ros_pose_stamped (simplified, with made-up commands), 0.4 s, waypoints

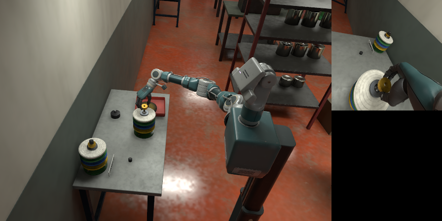R 552 -511 226, 0 0 -100, 74 67 0, 33, tips 14 22 124, 24 71 126, 6 70 125, -10 43 56, -22 42 51. Base. Camera 315 764 1246, 6 -78 -63, -99 -13 6
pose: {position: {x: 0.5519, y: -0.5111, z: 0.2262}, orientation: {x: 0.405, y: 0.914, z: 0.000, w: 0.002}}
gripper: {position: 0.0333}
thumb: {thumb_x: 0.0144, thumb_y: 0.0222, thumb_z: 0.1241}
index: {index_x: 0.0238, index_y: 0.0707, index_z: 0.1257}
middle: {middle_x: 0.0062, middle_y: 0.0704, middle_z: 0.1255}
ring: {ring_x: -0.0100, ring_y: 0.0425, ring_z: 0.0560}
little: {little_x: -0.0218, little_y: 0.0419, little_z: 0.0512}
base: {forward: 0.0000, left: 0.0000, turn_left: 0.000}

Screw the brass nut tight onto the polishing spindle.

pose: {position: {x: 0.5522, y: -0.5116, z: 0.2129}, orientation: {x: 0.405, y: 0.914, z: 0.000, w: 0.003}}
gripper: {position: 0.0192}
thumb: {thumb_x: 0.0169, thumb_y: 0.0471, thumb_z: 0.1171}
index: {index_x: 0.0219, index_y: 0.0572, index_z: 0.1225}
middle: {middle_x: 0.0061, middle_y: 0.0591, middle_z: 0.1220}
ring: {ring_x: -0.0096, ring_y: 0.0414, ring_z: 0.0570}
little: {little_x: -0.0212, little_y: 0.0411, little_z: 0.0517}
base: {forward: 0.0001, left: -0.0002, turn_left: 0.000}
